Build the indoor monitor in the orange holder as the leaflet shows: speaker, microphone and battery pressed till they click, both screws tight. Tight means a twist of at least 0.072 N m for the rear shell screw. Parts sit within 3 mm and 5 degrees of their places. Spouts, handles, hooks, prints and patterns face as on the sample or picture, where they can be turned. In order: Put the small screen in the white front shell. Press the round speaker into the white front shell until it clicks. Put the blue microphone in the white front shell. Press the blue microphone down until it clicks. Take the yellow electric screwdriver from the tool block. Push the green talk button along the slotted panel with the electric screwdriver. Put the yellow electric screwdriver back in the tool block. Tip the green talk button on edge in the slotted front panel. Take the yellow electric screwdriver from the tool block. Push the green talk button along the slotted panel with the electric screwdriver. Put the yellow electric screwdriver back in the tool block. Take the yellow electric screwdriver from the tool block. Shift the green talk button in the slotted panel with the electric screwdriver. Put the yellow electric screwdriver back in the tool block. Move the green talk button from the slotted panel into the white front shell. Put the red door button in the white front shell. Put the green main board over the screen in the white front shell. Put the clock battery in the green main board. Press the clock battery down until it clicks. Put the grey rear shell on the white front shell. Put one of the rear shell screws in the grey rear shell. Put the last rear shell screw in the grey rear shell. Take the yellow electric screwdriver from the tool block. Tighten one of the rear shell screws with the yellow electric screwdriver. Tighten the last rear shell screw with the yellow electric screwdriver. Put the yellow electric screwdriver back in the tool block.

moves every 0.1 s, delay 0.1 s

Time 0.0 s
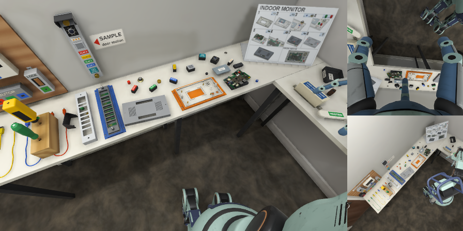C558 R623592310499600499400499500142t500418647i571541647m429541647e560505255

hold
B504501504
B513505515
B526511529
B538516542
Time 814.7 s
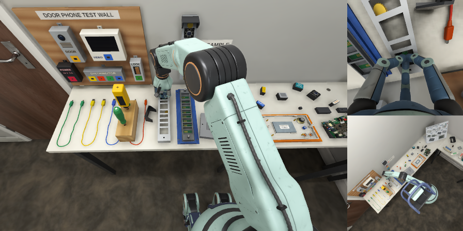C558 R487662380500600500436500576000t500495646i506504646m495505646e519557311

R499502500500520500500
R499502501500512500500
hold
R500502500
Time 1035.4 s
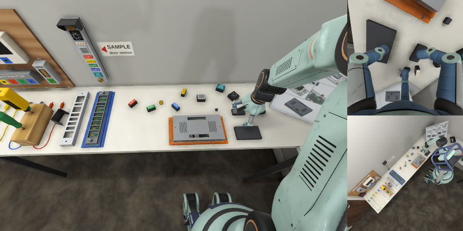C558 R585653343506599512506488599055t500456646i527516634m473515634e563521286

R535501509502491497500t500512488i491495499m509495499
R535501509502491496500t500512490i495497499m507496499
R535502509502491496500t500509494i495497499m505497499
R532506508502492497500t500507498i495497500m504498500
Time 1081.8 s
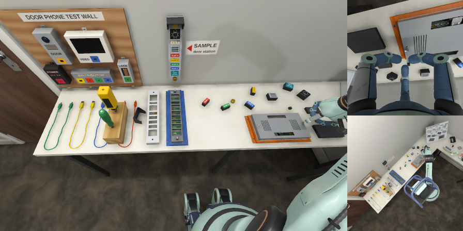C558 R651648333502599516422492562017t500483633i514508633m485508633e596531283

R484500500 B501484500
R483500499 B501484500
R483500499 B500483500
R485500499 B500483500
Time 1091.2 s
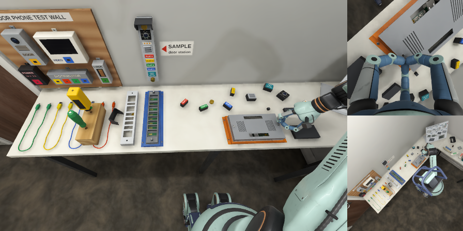C558 R623657334467594503460483590002t500491632i508505633m493504633e596538290

R499499499499500484500
R499499499499501484500
R498500500499501485500
R498500500498500485500
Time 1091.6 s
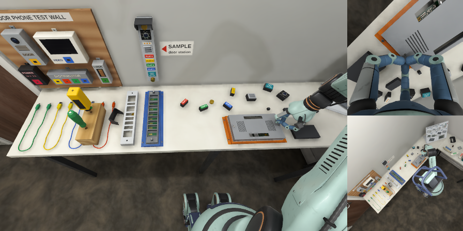C558 R623657333490599502458494591002t500491633i509504633m493504633e588531289

R499500499498500484500
R499500499499500484500
R498500499499500485500
R498501499499500485500
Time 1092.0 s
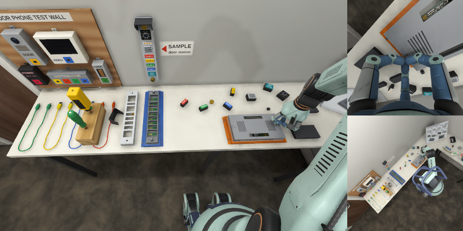C558 R623657333513599499458506590002t500491633i509504633m493504633e580528289

R499501500499500485500
R499501500499500486500
R499500500499501489500
R499500500499501494500
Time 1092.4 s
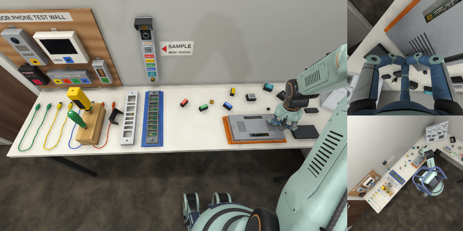C558 R623657333532595498460516590002t500491633i509504633m493504633e575527291

R500500500500500497500
hold
R500500500500500500500
hold
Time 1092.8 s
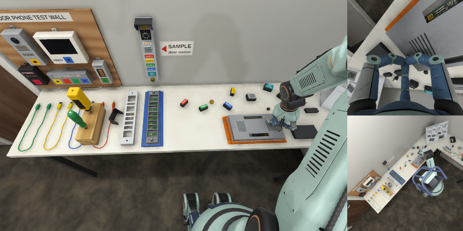C558 R623657333534594498460517590002t500491633i509504633m493504633e575527291

R501500500
hold
hold
Ri496496496m502499499
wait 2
R499501499
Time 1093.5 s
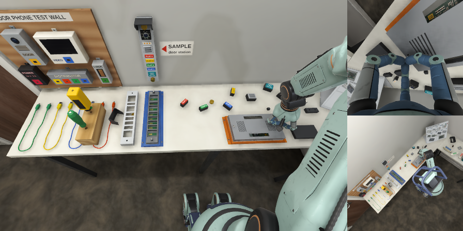C558 R624657333534594498460517590002t500491633i509504633m493504633e575527291

hold
R499502499
R499502500
R499502500
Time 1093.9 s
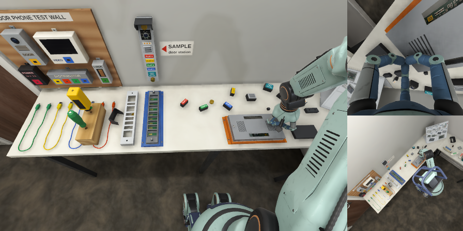C558 R623658332534594498460517590002t500491633i509504633m493504633e575528291

R500502500
hold
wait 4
R500501500
hold
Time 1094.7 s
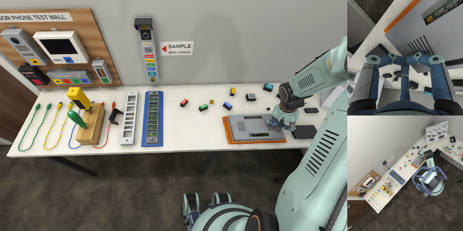C558 R623658332534594498460517590002t500491633i509504633m493504633e575528291

R500502500
hold
R499502500
hold
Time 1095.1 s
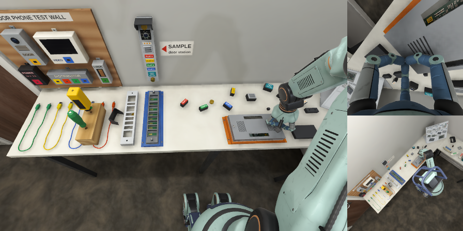C558 R623659332534594498460517590002t500491633i509504633m493504633e575528292

hold
hold
hold
hold
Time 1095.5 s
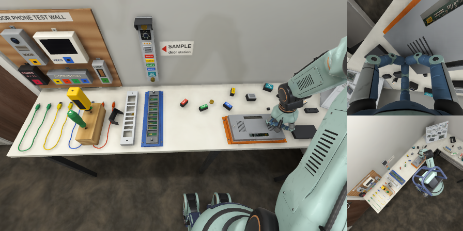C558 R623659332534594498460517590002t500491633i509504633m493504633e575528292

hold
R500501500500500501500
hold
R500501500500500501500i495498496m502499499
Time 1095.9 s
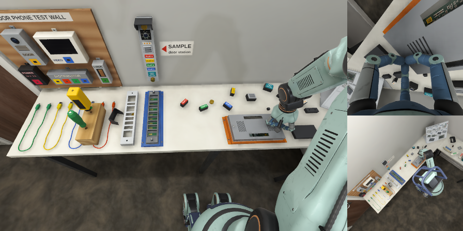C558 R623659332533594498460516590002t500491632i509503633m492504633e575528292

R500501500500500501500
R500501500500500501500
hold
hold
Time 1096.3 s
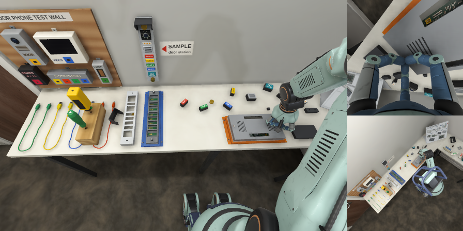C558 R623659332532595498460516590002t500491632i509503633m492504633e576528292

Rt500502499i496499497
Rt500501500i499500499m501500500
Rt500499500i501501500m499501500
R500500500t500496500i503502500m497502500
Rt500494500i505503500m495503500
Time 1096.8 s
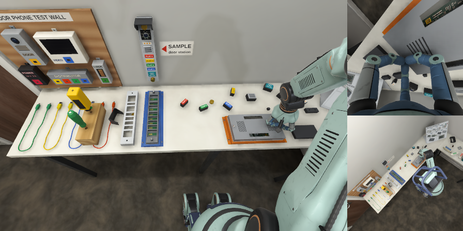C558 R623659332532595498460516590003t500491632i509504633m492504633e576528292

Rt500494500i506504500m493504500
Ri506505500m496503500
Ri505505501
hold
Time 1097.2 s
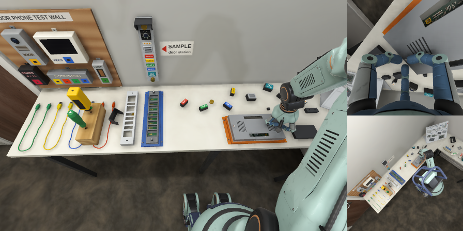C558 R623659332532595498460516590015t500484632i513506631m486508633e576528292

Ri503504502
R500500500i503503502
hold
R500500500
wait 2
Ri501501502
Ri501500502
Ri500500501
hold
R500500501i500499500
R500496501500500500500
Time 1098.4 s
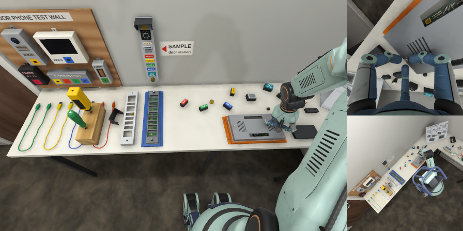C558 R623659332532595498460516590018t500483632i515510633m486509633e576528292

R500491500500500502500i499499500
R501486499500500506500i499499499
R502484499501500511500
R503488499501500515500
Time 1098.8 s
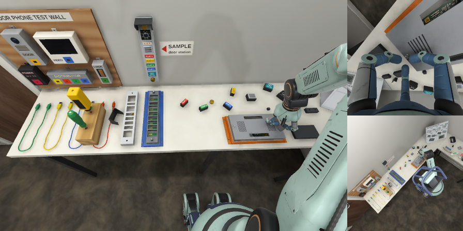C558 R623655332528596498459514590017t500483632i515509633m486509633e576526289

R502493500501500517500
R501497501501500515500
R501499501501500512500
hold
